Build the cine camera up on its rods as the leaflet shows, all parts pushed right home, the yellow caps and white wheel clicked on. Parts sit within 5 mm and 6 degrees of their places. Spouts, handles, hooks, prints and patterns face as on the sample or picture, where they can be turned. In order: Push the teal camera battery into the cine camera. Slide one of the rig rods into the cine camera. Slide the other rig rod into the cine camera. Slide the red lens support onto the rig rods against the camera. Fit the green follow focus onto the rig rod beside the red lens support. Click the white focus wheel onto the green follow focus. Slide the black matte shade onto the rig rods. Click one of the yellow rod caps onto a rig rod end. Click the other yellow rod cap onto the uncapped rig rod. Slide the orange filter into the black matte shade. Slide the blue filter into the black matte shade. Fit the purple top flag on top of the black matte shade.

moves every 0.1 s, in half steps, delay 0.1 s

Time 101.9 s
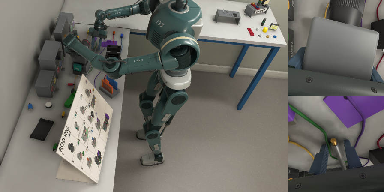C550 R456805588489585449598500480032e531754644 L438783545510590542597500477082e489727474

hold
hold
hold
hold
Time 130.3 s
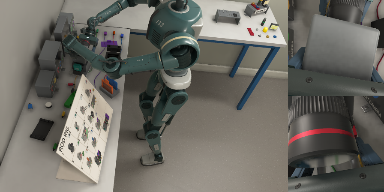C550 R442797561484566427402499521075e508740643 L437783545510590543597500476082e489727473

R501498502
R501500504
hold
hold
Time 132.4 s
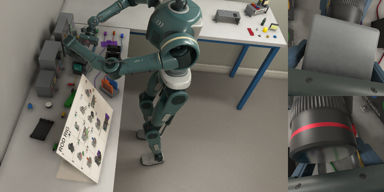C550 R442797561483565426402500522075e510740645 L437783545510590543597500476106e489727473

R502496513 L499482491
R505488526e507480517 L495464482
R510478537503500501500e513470527 L493450476
R519464547507504500500 L490438466
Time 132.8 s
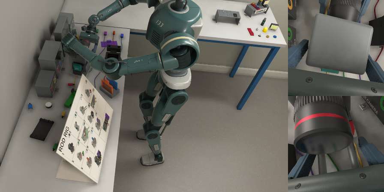C550 R443795565483565426402499522086e511738646 L437778542510590543597500477106e489726471

R529452551510508501460 L486432461
R544438545515514504460 L480430451500502500500
R559428535519522507460 L476432439498504501500
R570426511519524504467 L479430425497502499500
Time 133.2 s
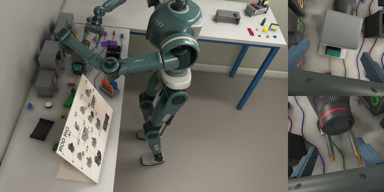C550 R450784575476571434405495529072e518727656 L433764533510590543597500476106e488719465

R575434486519520497500 L488422417497498499500e503468455
R566450451518508488500 L502412412500496500500
R552466420517496479500 L515404414500494500500
R529478388516484473500 L525396421502496499500
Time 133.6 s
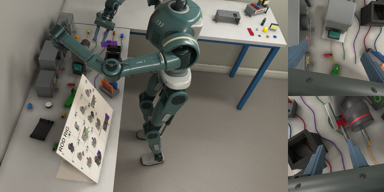C550 R465771567475582448407495537044e519719659 L433744514509590542598500478106e490710451

R507484373516474470500 L530394432
R486482370517470475500 L529402442502502499500
R475480375519470482500 L523416451502504499500
R466478379521470488500 L515440464
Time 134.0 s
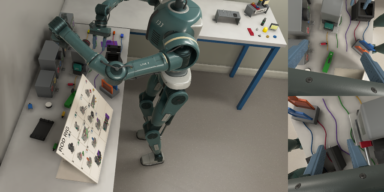C550 R464767544497589455403507522044e498729641 L438725502509590543598500479106e493703443

R462480381521472491500 L508462476
R459490388517480493500 L502484489
R457506394512490499500 L499496496
R449534409503506505500 L500500500
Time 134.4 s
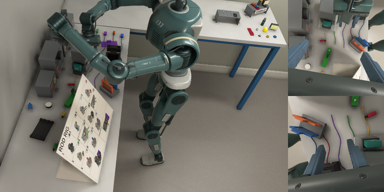C550 R456765521509595469401511506044e479726610 L439718498510590543598500478106e494699440

R444558422496522512500
R443572439491534515500
R447572453489538517500
R461556470490530514500
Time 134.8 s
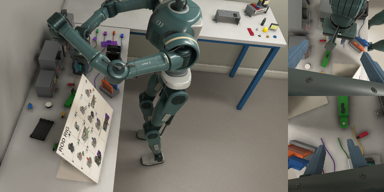C550 R445776505497594467402504521044e477728593 L439718498510590543598500478106e494699440

R475538483492520510500
R487520492
hold
hold
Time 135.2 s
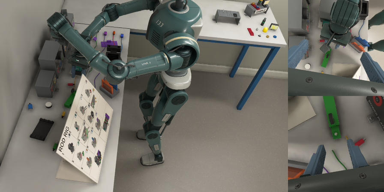C550 R440783502487593464406500533044e478733590 L439718498510590543598500478106e494699440

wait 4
R502500499
hold
hold
hold
R498508497
